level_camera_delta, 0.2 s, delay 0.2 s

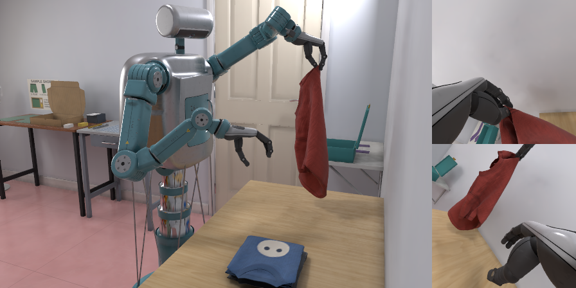R 132 327 1159, 43 90 0, 90 -43 1, 60, tips 15 10 125, 21 84 125, 4 84 125. L 362 47 1350, 25 97 6, -94 26 -22, 0, tips 14 -47 122, 25 -53 125, 4 -56 124. Base. Camera 580, 0 24 97, 100 0 0

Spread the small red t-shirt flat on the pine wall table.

R500500500500500500501t499500500i500500500m500500500 L500500500t505479490i495515493m501508496
